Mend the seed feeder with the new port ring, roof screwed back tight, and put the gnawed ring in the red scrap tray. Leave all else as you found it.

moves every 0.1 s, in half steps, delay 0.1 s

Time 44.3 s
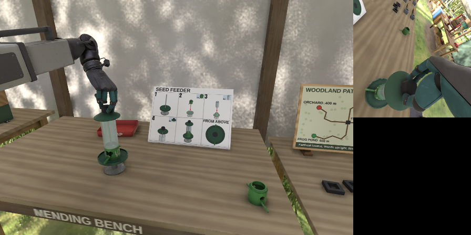C522 R433563426484599495580510441031t514522622i524568623m506568623r492531578l482532570e407514419

R500500500t505536485i498483495m499484493
Rt505538482i497481494m499482492r500499496l502499496
R502500502498482500500t505538482i497480494m499481492r500499496l502500496
R501500504498456500500t504536484i498482495m500483493r500499496l502500496
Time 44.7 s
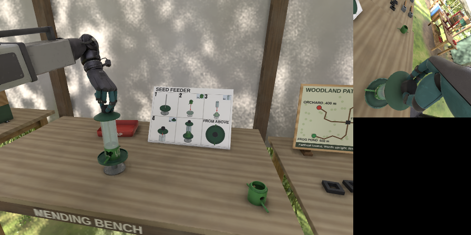C522 R432563426484599495581510442025t515525621i523566623m506566622r492531575l483531567e406514419

R501500504500426500500t504534485i498483495m500484494r500499496l501499496
R501500506500400500500t503530488i498486496m500487495r500499496l501499496
R500500508500386500500t502525491i498489497m499490496r500499496l500499496
R498500509500382500500t501520494i499492498m500493497r500499496
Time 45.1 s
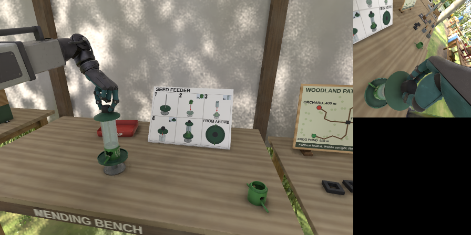C522 R433563426488598487599511487026t515525622i523566623m506565622r492529571l484530562e402514410

R497500507502382500500t500516495i500494499m500494498r500499496l500500498
R497500507502384500500t500514496i500495499m500495498r500500496l500501498
R495500505502384500500m500496499r500500496
R495500505502384500500t500518495i499494499m500495498
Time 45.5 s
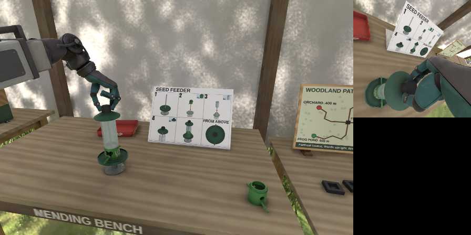C522 R432563427502598482573511567027t515524622i524566623m506565622r492528567l483530558e403514393

R495498503502382502500t501522493i498492498m500492497r500500497
R497498503502384502500t501525492i498490498m500491497
R497500503500384502500
R496500501500384502500t500524492i499491498m500492497
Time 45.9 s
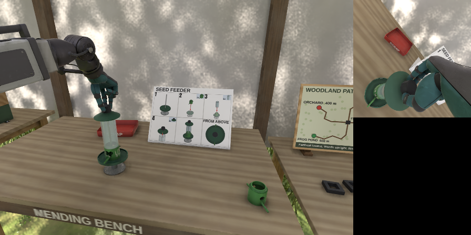C522 R432563427515598489496511599026t515524622i523565623m506565622r492528565l483531557e415514385

R498500500500382502500t500523493i499492498m500493498l501500500
R498500500500382502500t500522493i499493498m500494498
R498498500498382502500t499520494
R500498500498382502500m500495498
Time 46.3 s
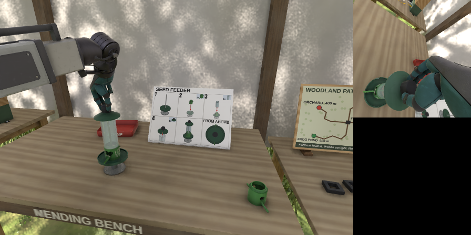C522 R431563427518598505422511562026t516524622i524565623m506565622r492528564l483531556e431514391

R500496500498398502500m500493497
R500494502498420502500t499521493i499491498m500492497
R498494502496452501500
R498496502496480501500t501521493i499490498m499490496
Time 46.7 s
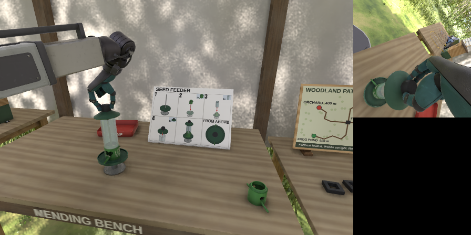C522 R431562427510598516401511493026t514525622i524567623m506567623r492528564l483531556e438513405

hold
Rt502520494
Rt502519494
R497490503500512500500t502518494
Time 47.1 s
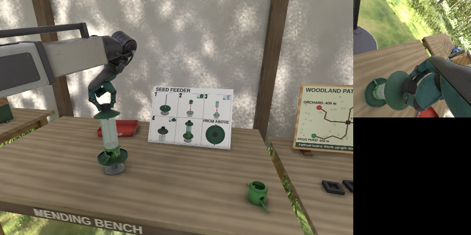C522 R431562426508599515402510484026t513526621i525566623m506567623r492528564l483531556e439512408

R497478503500528500500
R502470502502538500500i498491498m500490496
R512468497502544500500
R533476491502544502500t503518494
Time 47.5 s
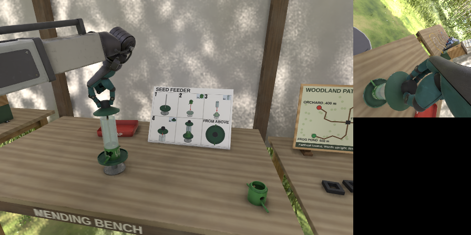C522 R431558427511598514401511501026t513526621i524566623m506567623r492528564l483531556e438509404

R560488484502538502500
R581498479502536502500
R591506477504540499500
R580526480504542499500
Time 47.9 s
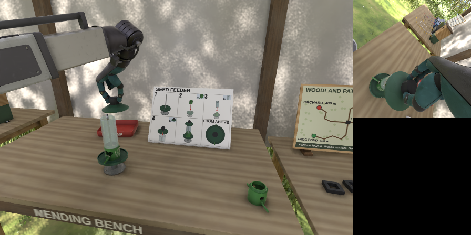C522 R446555422514598512407509535026t514526622i524566623m506567623r492528564l483531556e450507392

R558552485504542499500
R537582492503544497500
R523608495503546497500
R516622496503548497500
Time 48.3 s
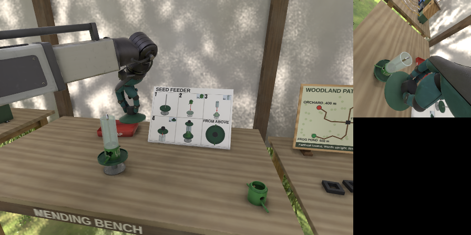C522 R457565419517598510420508560026t514526622i524566623m506567623r492528564l483531556e454516385

R516626496505550495500
R514624497505550495500
R514624497505550497500
R510616498503540497500
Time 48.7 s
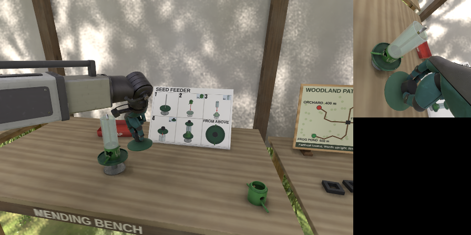C522 R462592418521598505448507585026t514526622i524567623m506567623r492528564l483531556e450539378

R506604499502526498500t502519494i498490497
R500582500502514498500
R496560501
R497542503t503522493i498488498m500489496
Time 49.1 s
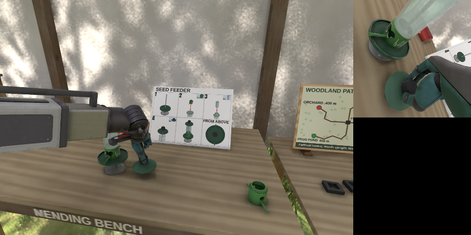C522 R464614417522597502468505595026t514526622i524567623m506567623r492528564l483531556e447557376

R498526502t503525491i498486497m500487495
R498514500
Rt502523492i498487496m500488495
R498502502t503521493i498488497m500489496
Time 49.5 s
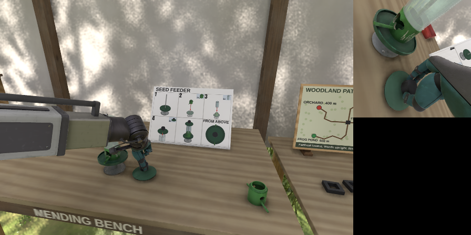C522 R464621417523597503468505595026t514526622i524566623m506567623r492528564l483531556e446563376

Rt503520494i498489497
Rt502518495i499491498m499491497
Rt501508498i499496499m500496498r500500499
Rt500500499i501500500m500501500r501500500
Rt500499500i500501500r499500500
Rm500501500r499500500
Rt500499500i499501500m500501500
Rt500499500i500502500m500502500
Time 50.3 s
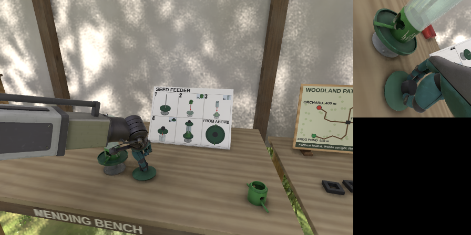C522 R464621418523597502468505595030t514523622i524568623m506569623r492528565l483531556e446563376

Rt500495500i500506500m500506500r500500502l500500502
Rt501494500i500508500m500508500r500500503l499500505
Rt501496500m500506500r500502509l499501510
Rt501499500l500500506
Rr499501504l501500506
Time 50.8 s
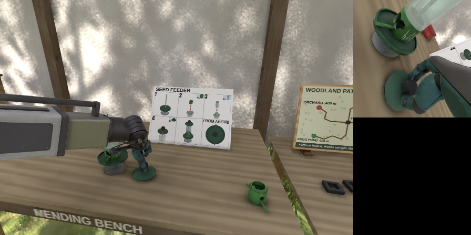C522 R464621418523597502468505595043t515518622i524576623m506576623r492529569l482531561e446563376

Ri500501500m500501500r499501503l500500505
R498488500t500496500i500504500m500504500r499501503l500501506
R498468502t500493500i500507500m500508500r500501503l500502504
R495450505t500490500i500510500m500510500r500501502l500501502
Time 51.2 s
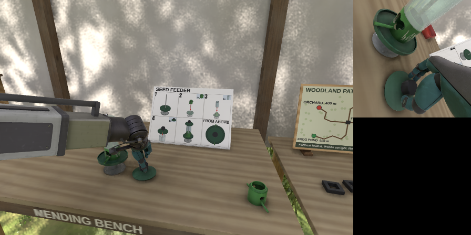C522 R464619417523597502468505595047t515517622i524579623m506579623r491531577l482531569e446560376

R490440510498500502500t500489500i500510500m500511500l500501502
R478424521499500506500t500489500i500510499m500510500
R467412534500498510500
R458404542498496511500
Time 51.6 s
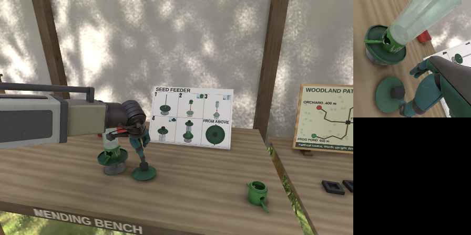C522 R461607420521598502468505595070t515505622i524590623m507590623r491532578l482532570e445551378

R455400545499496513500
R451396538499498513500
R445398529499498515500
R436402515499496515500
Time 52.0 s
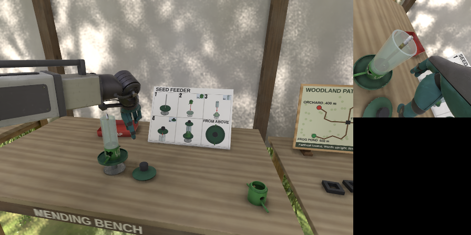C522 R452585428513599502465503594077t515501622i524593622m507593623r491532578l482532570e441533385

R432408499499496513500
R434422490499498513500
R446440488498498511500
R461466492498498509500
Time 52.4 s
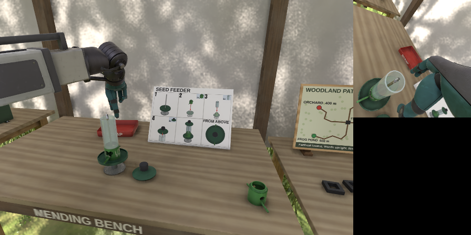C522 R436564428503600501463500593077t515501622i524593622m507594623r491532578l482532570e431516384

R477492497
R488504501
hold
hold
